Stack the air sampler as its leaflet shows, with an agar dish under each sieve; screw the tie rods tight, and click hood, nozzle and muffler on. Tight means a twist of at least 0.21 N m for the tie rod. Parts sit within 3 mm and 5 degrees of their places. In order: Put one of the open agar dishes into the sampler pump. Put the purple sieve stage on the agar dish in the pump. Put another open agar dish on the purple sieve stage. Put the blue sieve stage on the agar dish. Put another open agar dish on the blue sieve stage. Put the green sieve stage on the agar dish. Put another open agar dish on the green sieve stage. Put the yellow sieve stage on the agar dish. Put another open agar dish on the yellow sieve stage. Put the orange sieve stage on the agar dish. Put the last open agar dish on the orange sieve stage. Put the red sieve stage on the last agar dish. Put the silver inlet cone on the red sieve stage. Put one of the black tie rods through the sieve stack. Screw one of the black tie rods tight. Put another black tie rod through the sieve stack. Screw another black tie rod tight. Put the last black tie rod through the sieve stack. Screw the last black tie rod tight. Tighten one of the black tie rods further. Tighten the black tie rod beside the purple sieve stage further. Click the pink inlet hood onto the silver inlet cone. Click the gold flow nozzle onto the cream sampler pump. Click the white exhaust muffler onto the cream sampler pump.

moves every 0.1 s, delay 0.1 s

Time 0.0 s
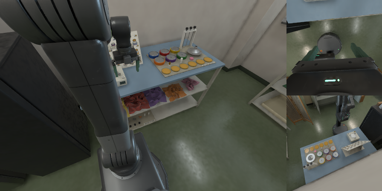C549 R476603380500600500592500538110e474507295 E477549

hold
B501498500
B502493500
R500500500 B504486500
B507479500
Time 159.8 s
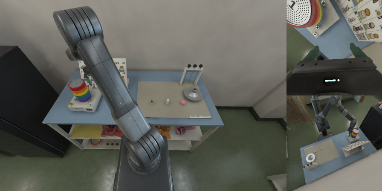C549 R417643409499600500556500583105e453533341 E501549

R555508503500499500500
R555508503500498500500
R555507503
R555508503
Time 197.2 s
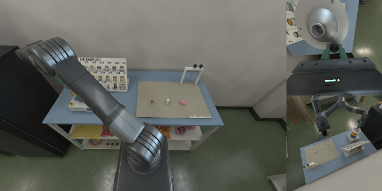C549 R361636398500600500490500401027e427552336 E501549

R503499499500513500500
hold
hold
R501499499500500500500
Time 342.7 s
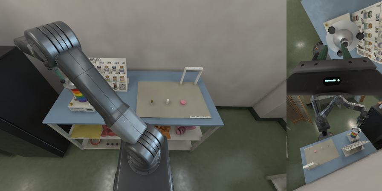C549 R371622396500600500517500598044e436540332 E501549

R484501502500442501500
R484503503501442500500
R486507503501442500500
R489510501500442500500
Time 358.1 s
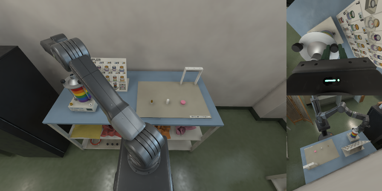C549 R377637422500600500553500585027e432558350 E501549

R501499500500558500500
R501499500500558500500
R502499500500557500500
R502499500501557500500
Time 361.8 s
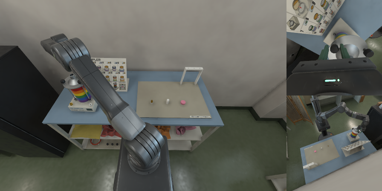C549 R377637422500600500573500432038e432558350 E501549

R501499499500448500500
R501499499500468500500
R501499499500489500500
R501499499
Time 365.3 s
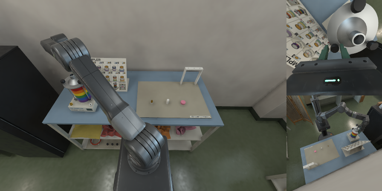C549 R377637422500600500446500416038e432558350 E501549

R501499499500492500500
R501499499500474500500
R501499499500456500500
R501499499500447501500
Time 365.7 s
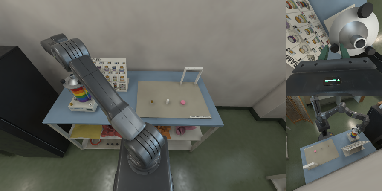C549 R377637423500600500470500404038e432558350 E501549

R501499499500445501500
R501499499500444500500
R501499499500444500500
R501499498500445500500
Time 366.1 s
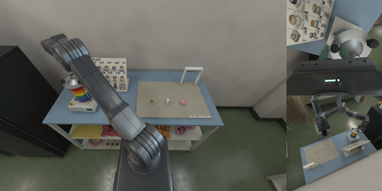C549 R377637423500600500550500413038e432558350 E501549

R502499498500445500500
R501498499500445500500
R501498499500448500500
R501499499500467500500
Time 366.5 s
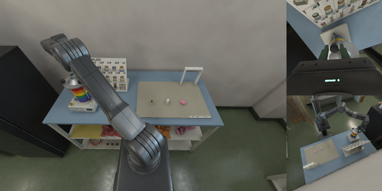C549 R377637423500600500597500477038e432558350 E501549

hold
hold
hold
R501499499500502501463
R501499499500507501500
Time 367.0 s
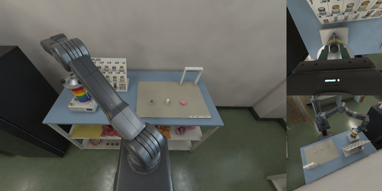C549 R377637422500600500600500496038e432558350 E501549

R501499499500526500500
R501499499500545500500
R501499499500554500500
R501499499500556500500
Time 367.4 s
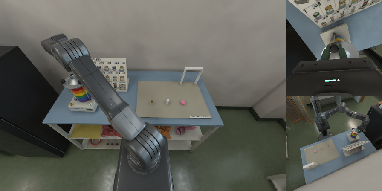C549 R377637422500600500592500461027e432558350 E501549

R501499499500556500500
R500499499500556500500
R500499499501557500500
R500499500501557500500
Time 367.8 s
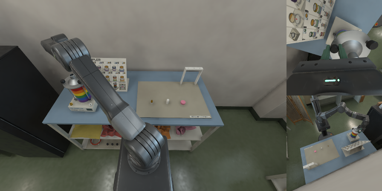C549 R377637422500600499535499406028e432558350 E501549

R501498500500557500500
R501498500500553500500
R501499500501534500500
hold
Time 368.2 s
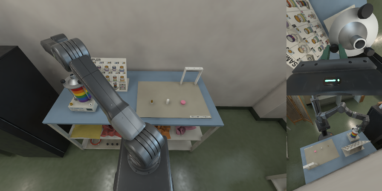C549 R377637422500600499456500410028e432558350 E501549

R502499499500503500500
hold
R502499499500501500514
R502499499500501500511
hold
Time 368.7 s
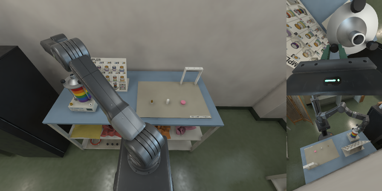C549 R377637422500600500447500415027e432558350 E501549

hold
hold
hold
hold
hold
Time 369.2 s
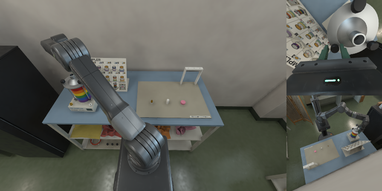C549 R377637422500600500446500416038e432558350 E501549

hold
R501498499500498500500
R501498499500493500500
R501499499500474500500
R501499499500455500500
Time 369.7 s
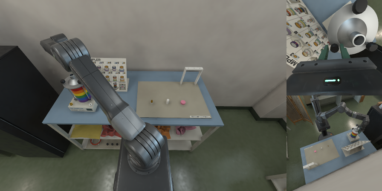C549 R377637422500600500454500411038e432558350 E501549

R501499499500446501500
R501499499500445501500
R502499499500445500500
R501499499500445500500
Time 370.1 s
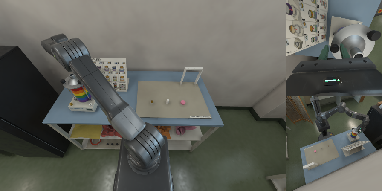C549 R377637422500600500530500405038e432558350 E501549

R501499499500445500500
R501499499500444500500
R501499499500444500500
R501499499500448500500
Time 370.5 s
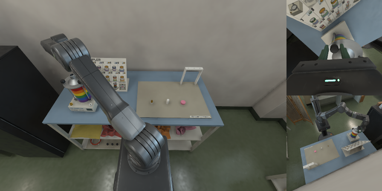C549 R377637423500600500591500458038e432558350 E501549

R501499498500468500500
R501499498500488500500
R501498499
hold
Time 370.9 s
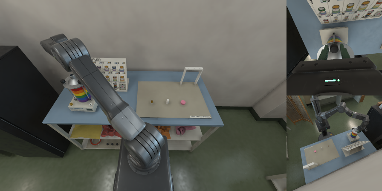C549 R377637422500600500600500497038e432558350 E501549

R501499499500501501462
R501499499500503500500
R501499499500508500500
R501499499500525500500
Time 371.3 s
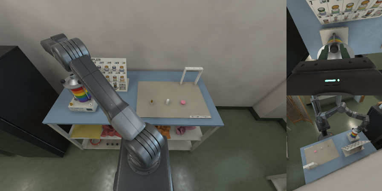C549 R377637423500600500600500493036e432558350 E501549

R501499499500544500500
R501499499500554501500
R501499498501556500500
R501499498501557500500
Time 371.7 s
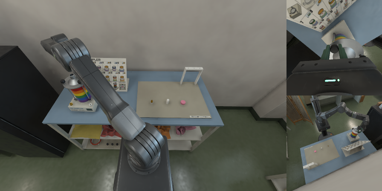C549 R377637423500600500576500435028e432558350 E501549

R500499499500557500500
R501499500500557500500
R501499500500556500500
R501499500501557501500
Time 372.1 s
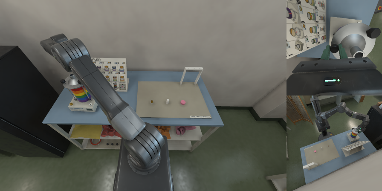C549 R377637422501600500504500400028e432559350 E501549

R501499500501553500500
R501499500500534500500
R501499500500513500500
hold
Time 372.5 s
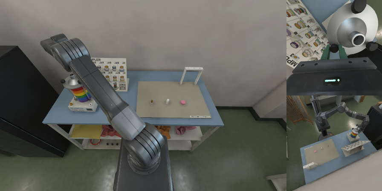C549 R377637422500600500447500415027e432558350 E501549

hold
R502499500500501500515
R502499500500501500511
hold
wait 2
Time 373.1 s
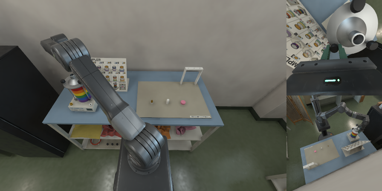C549 R377637423500600500446500416030e432559351 E501549

hold
hold
hold
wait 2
R501489498501487500507
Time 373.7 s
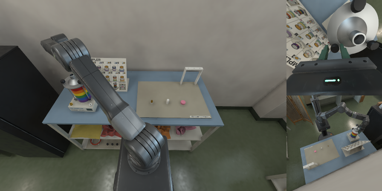C549 R377637423500600500446500416038e432559350 E501549

R501479498501474500500
R500472497500469500500
R498472496500469500500
R493475491500468500500
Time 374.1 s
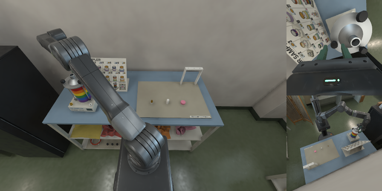C549 R376629422500600500479500402045e432556349 E501549

R488481485500468500500
R485489480500469500500
R483495477500469500500
R484498476500469500500
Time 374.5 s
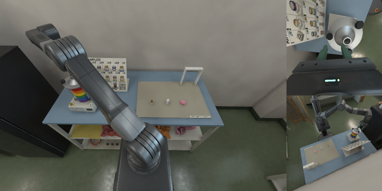C549 R371622416500600500526500403045e431554346 E501549

R485499475499469500500
R487499473499469500500
R488501473500469500500
R491507475500469501500
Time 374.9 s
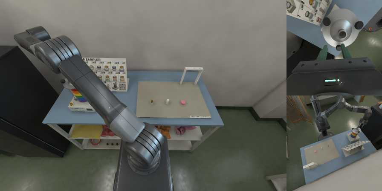C549 R364622405500600500567500426045e429552340 E501549

R493515479500469501500
R496522487500469500500
R498525494500469500500
R501524498500469500500
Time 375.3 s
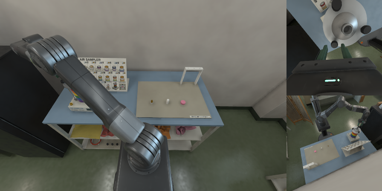C549 R361630398500600500593500464045e427550336 E501549

R502520499500471500500
R501511499500482500500
R501503499
hold
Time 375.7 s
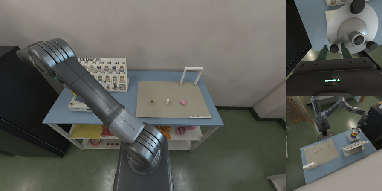C549 R361637398500600500600500496045e426553336 E501549

hold
hold
R501499499500502500460
R501499499500507500460
R501499499500523500460
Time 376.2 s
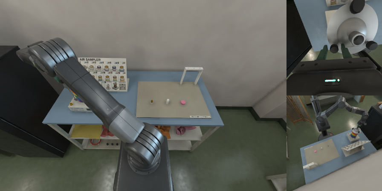C549 R361637398500600500600500494045e426553336 E501549

R501499499500541500461
R501499499500550500500
R501499499501551500500
R500499499501552500500
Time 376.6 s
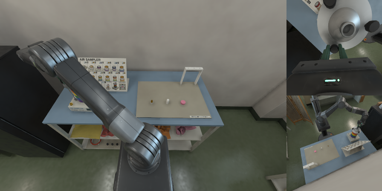C549 R361637398500600500580499439027e426553337 E501549

R500499499500552501500
R500499500500552501500
R500499500500553500500
R500498500501552500500
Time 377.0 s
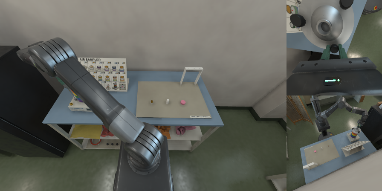C549 R361637398500600499516499401028e426552337 E501549

R500499501501549500500
R501499501501531500500
hold
R502499500500503500500
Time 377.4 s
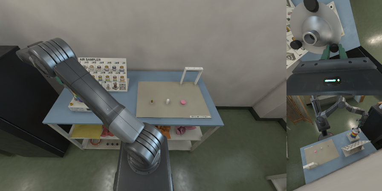C549 R361637398500600500462500407027e426553337 E501549

hold
hold
R502499500500500500515
R502499500500500500511
hold
